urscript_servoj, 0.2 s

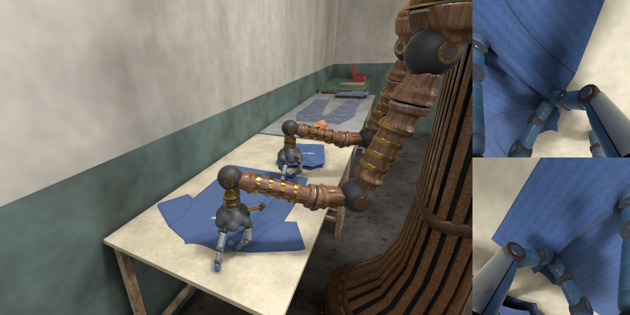R joints 50 15 -76 104 11 -109 33, 552 -139 819, 0 -7 -100, 100 -7 0, 0, tips 0 -9 174, 129 0 171, 0 4 171, -147 0 157. L joints 25 14 -3 93 1 -106 -26, 592 457 817, 0 0 -100, -100 7 0, 0, tips 0 10 175, 123 0 174, 0 -9 173, -116 0 177. Torso joints 472. Base. Camera 218 1127 1492, 42 -82 -39, -90 -44 -6
servoj([0.8763, 0.2608, -1.3225, 1.8113, 0.1991, -1.8996, 0.5717]) # right
rq_move(255) # right
set_thumb([0.000, -0.009, 0.174]) # right
set_index([0.129, 0.000, 0.171]) # right
set_middle([0.000, 0.004, 0.171]) # right
set_ring([-0.147, 0.000, 0.157]) # right
servoj([0.4441, 0.2387, -0.0517, 1.6176, 0.0174, -1.8555, -0.4593]) # left
rq_move(255) # left
set_thumb([0.000, 0.010, 0.175]) # left
set_index([0.123, 0.000, 0.174]) # left
set_middle([0.000, -0.009, 0.173]) # left
set_ring([-0.116, 0.000, 0.177]) # left
set_torso([0.472])
set_base([0.000, 0.000, 0.0000])

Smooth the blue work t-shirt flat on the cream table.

servoj([0.8612, 0.2735, -1.3021, 1.8150, 0.2230, -1.9079, 0.5747]) # right
set_thumb([0.000, 0.006, 0.163]) # right
set_index([0.122, 0.000, 0.174]) # right
set_middle([0.000, -0.015, 0.156]) # right
set_ring([-0.140, 0.000, 0.163]) # right
servoj([0.4409, 0.2509, -0.0521, 1.6236, 0.0178, -1.8727, -0.4554]) # left
rq_move(254) # left
set_thumb([0.000, -0.007, 0.163]) # left
set_index([0.120, 0.000, 0.175]) # left
set_middle([0.000, 0.016, 0.154]) # left
set_ring([-0.115, 0.000, 0.177]) # left
